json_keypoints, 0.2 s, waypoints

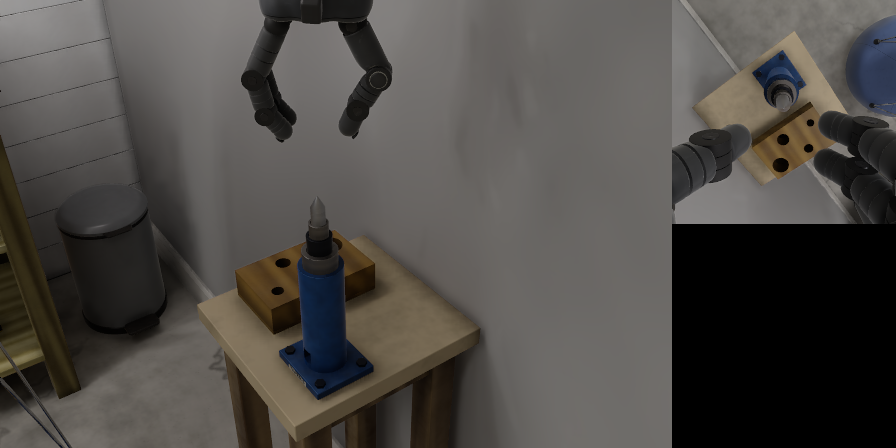R 620 -282 1107, -4 0 -100, -90 43 4, 47, tips 0 -35 177, 15 34 178, -15 34 178. Camera 396 -968 1459, 28 78 -56, 94 -35 -3
{"arm": {"points": [625.3, -282.8, 1226.4, 650.5, -296.9, 1105.3, 590.3, -267.9, 1107.8], "thumb": [0.0, -35.5, 176.5], "index": [15.2, 34.0, 178.4], "middle": [-15.2, 33.7, 178.0]}}

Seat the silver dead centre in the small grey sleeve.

{"arm": {"points": [624.8, -283.4, 1227.6, 650.2, -297.9, 1106.5, 590.1, -268.3, 1108.9], "thumb": [0.0, -35.6, 176.5], "index": [15.2, 34.4, 178.4], "middle": [-15.2, 34.6, 178.1]}}
